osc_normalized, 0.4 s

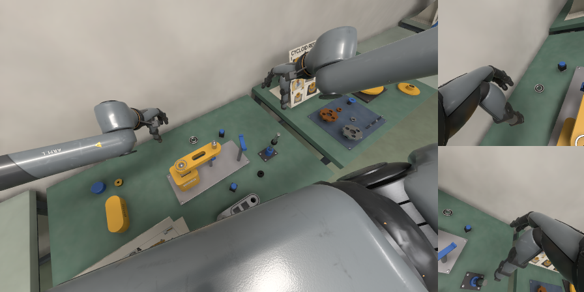R 463 -359 341, 0 0 -100, 100 0 0, 96, tips 17 -13 122, 29 106 123, 6 107 125, -13 40 67. L 541 60 229, -3 -11 -99, -94 33 -1, 69, tips 16 -4 124, 27 -89 125, 6 -89 125, -13 -40 66. Base. Camera 115 -24 713, 49 -18 -85, -34 -94 0

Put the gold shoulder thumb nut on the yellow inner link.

[0.000, 0.000, 0.000, 0.000, 0.000, 0.000, -1.00, 0.000, 0.000, 0.000, 0.000, 0.000, 0.000, 0.000, 0.000, 0.000, 0.000, 0.000, 0.000, 0.154, 0.532, 0.003, 0.029, -0.022, -0.435, -0.44, 0.000, 0.000, 0.000, 0.000, 0.000, 0.000, 0.000, 0.000, 0.000, 0.000, 0.000, 0.000, 0.000, 0.000, 0.000]
